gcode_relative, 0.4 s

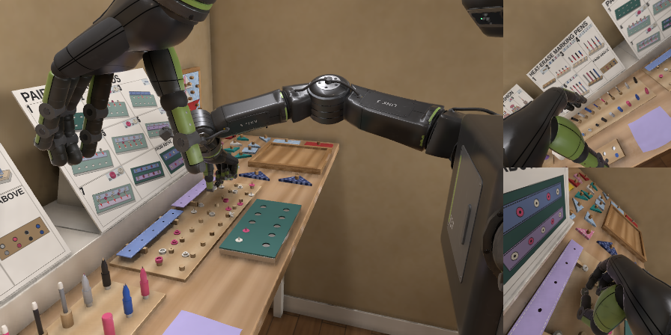R 616 -295 27, 0 0 -100, -2 -100 0, 2, tips 17 34 106, 18 58 107, 7 44 67, -10 42 60, -21 40 54. L 424 286 327, 0 0 -100, -100 0 0, 96, tips 15 12 123, 21 -106 124, 4 -106 125, -13 -107 122, -28 -104 102. Base. Camera 214 566 435, 31 -89 -34, -94 -33 0

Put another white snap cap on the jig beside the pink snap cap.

T1 G91 G1 X-42.2 Y33.3 Z1.7 A0.2 B-0.3 C10.3 S0.3
T2 G91 G1 X-0.5 Y-0.2 Z0.2
